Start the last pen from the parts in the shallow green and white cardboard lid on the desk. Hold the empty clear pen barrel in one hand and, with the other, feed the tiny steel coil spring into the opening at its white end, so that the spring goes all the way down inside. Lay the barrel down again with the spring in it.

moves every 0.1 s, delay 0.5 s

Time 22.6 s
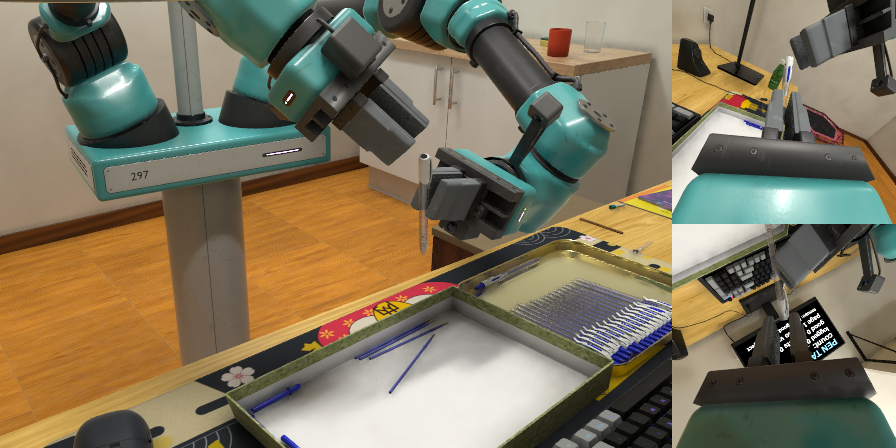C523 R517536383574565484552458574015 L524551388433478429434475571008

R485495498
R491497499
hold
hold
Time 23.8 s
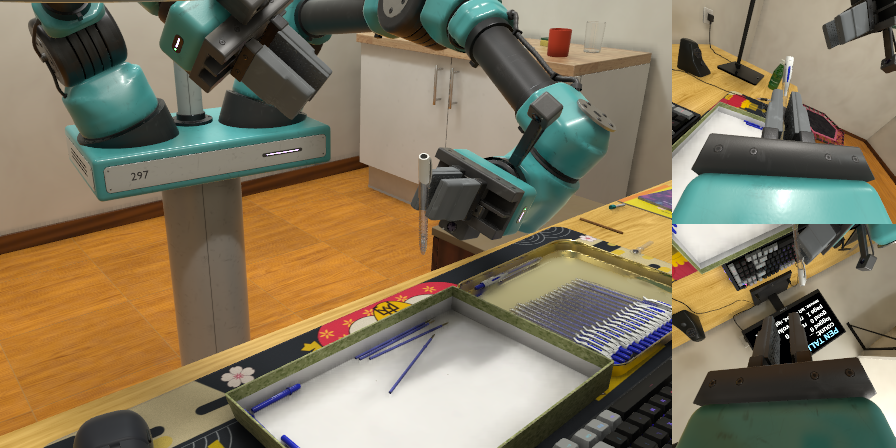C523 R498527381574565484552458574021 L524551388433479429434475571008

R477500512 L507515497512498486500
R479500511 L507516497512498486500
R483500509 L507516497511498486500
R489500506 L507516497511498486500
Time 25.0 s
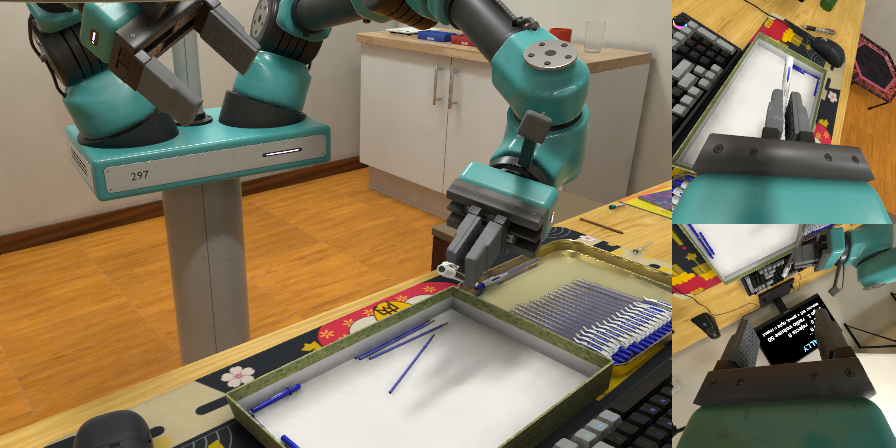C523 R479527391574565484553458574069 L533569385446547430418489556008

L508518499510498488500
L507521499509498489500
L505525499507498492500
L502528500504499495500
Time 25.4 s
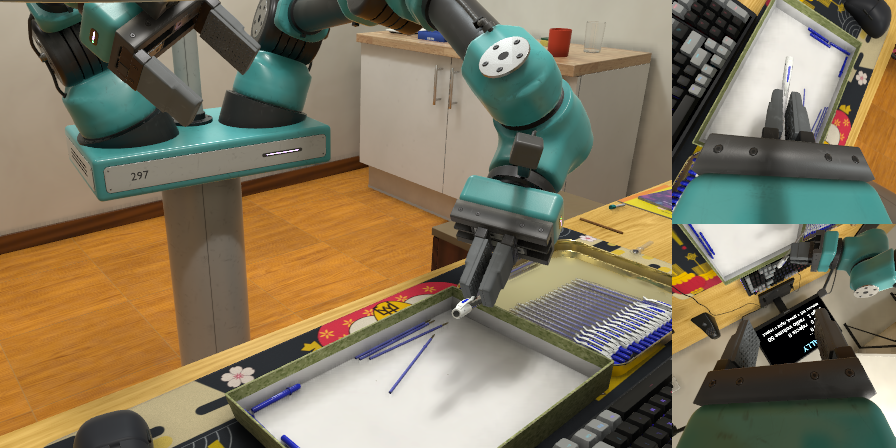C523 R479527391574565484553458574069 L537576384460568438415497552008

L501528500
L501523500
L500517500
L500510500
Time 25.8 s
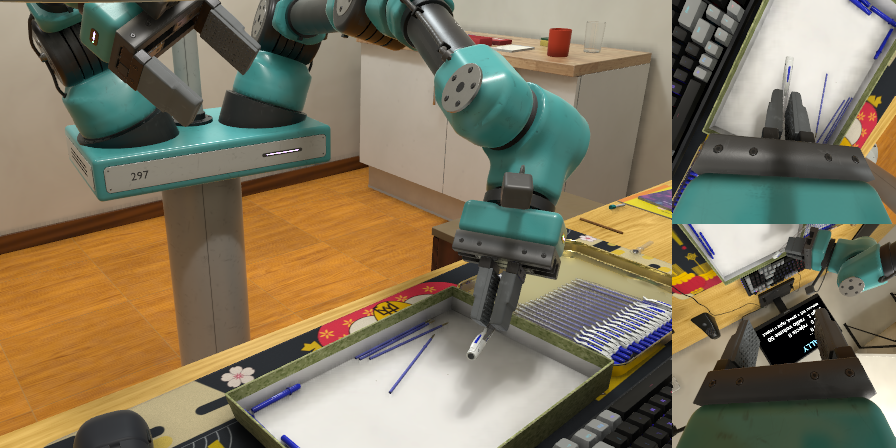C523 R479527391574565484553458574069 L540585384473580447413504550008

hold
L500501500
hold
hold
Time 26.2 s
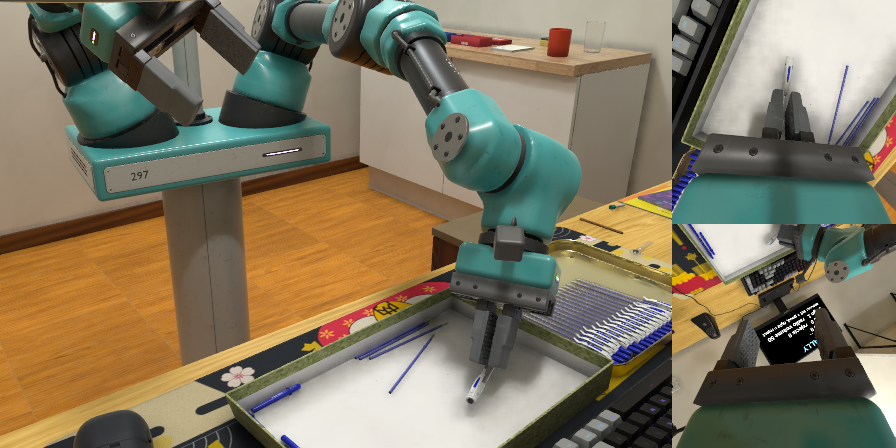C523 R479527391574565484553458574069 L540595384475581448413505550008

L500500500500500500514
hold
hold
hold
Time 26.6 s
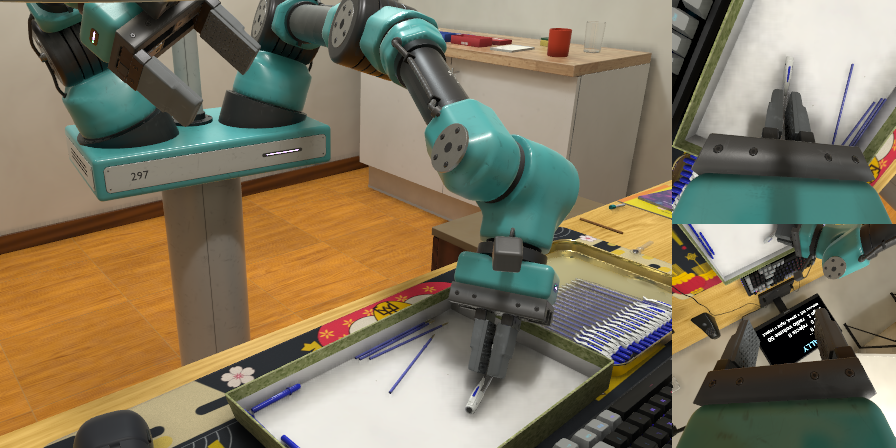C523 R479527391574565484553458574069 L540596384475581448413505550008

L500497501
L501491502
L501481505
L500473510
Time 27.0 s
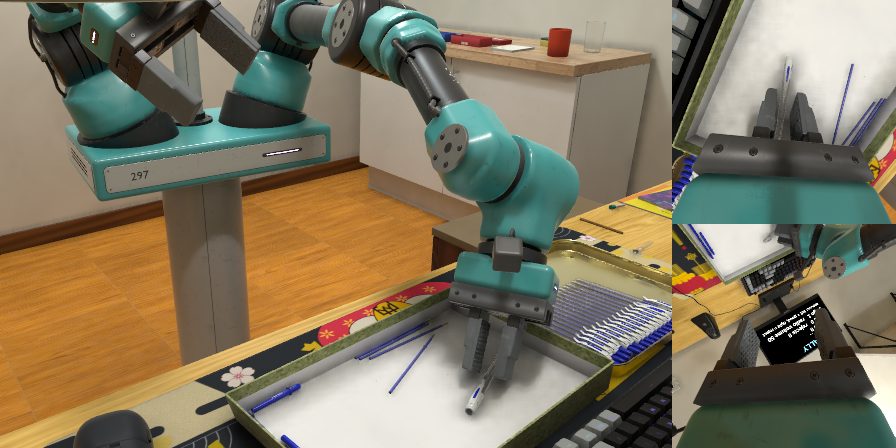C523 R479527391574565484552458574069 L540596384475581448413505550022

L498465515
L496461521
L496461523
L496466521501500500500
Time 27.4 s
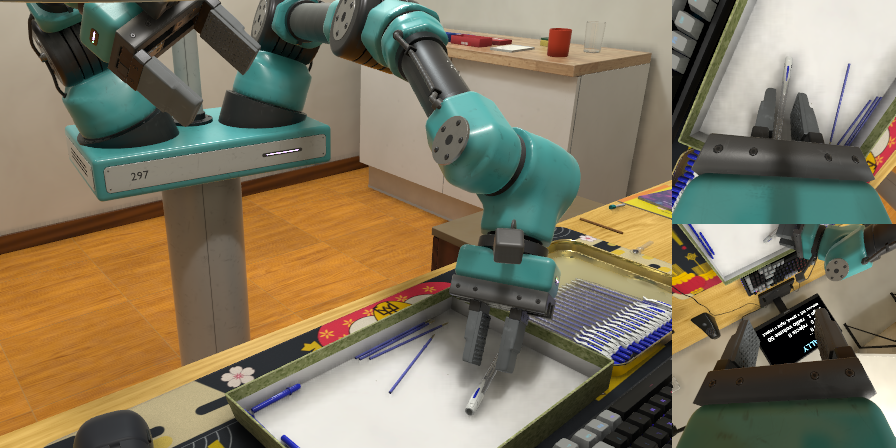C523 R479527391574565484552458574069 L540592385475581448413505549022

L496474516
L497482511
L499491506
hold
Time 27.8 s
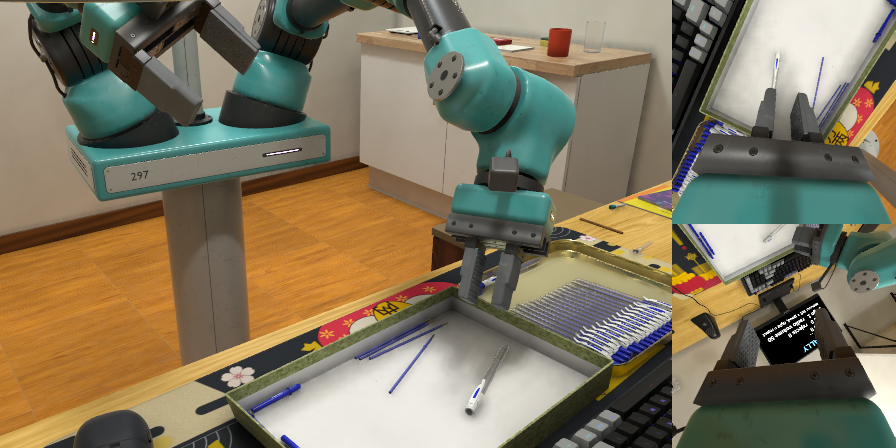C523 R479527391574565484552458574069 L539576393475581447413506549022

hold
hold
hold
hold
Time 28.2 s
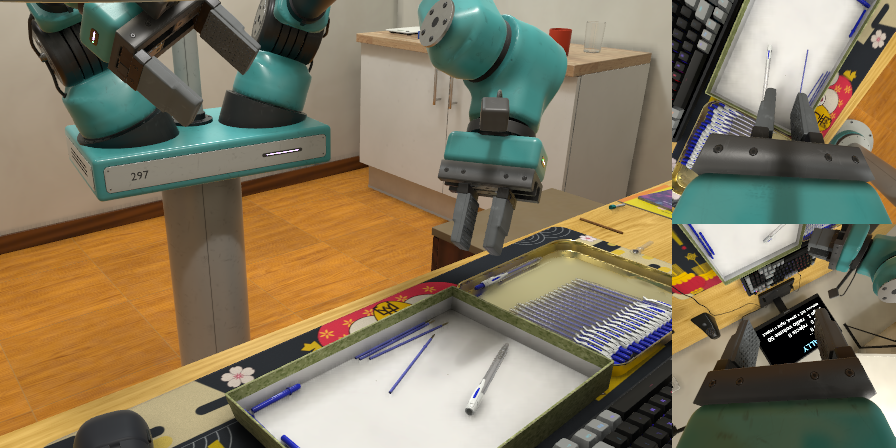C523 R479527391574565484552458574069 L538567398475582448413505549022

hold
hold
hold
hold
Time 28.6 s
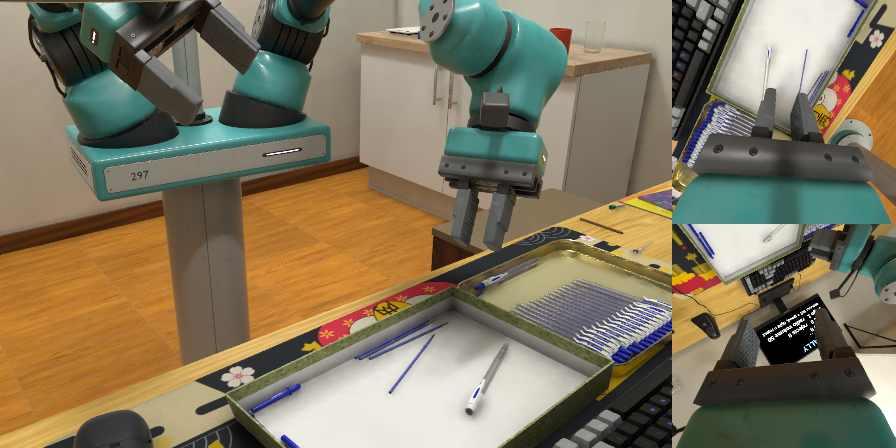C523 R479527391574565484552458574069 L538568398475582448413505549022

hold
hold
hold
hold
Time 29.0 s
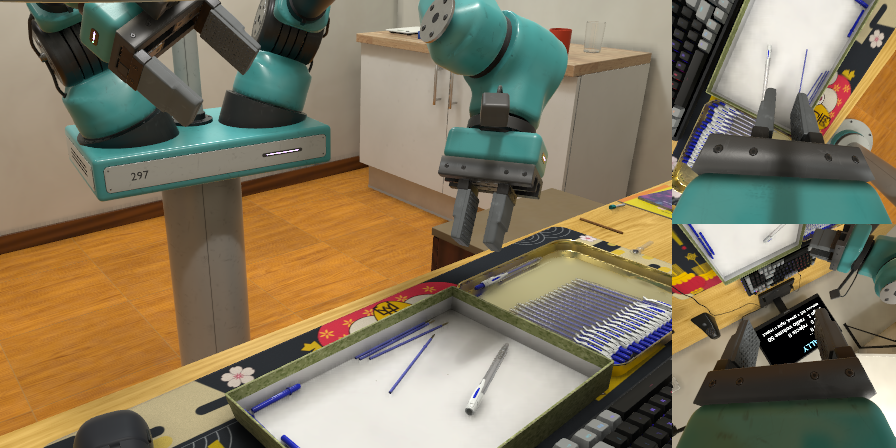C523 R479527391574565484552458574069 L538568398475582448413505550022

done
